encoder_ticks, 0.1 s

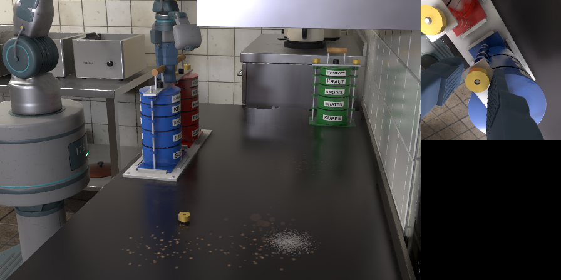R joints 12 13 112 0 55 134, 482 -95 237, 1 -1 -100, 57 -82 1, 33. Torso joints 19. Base. Camera 770 -1426 505, -12 94 -32, 99 13 0
2181,2192,3323,2043,2671,3567,33,19,0,0,2048

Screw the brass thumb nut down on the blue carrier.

2170,2185,3330,2043,2654,3225,33,19,0,0,2048
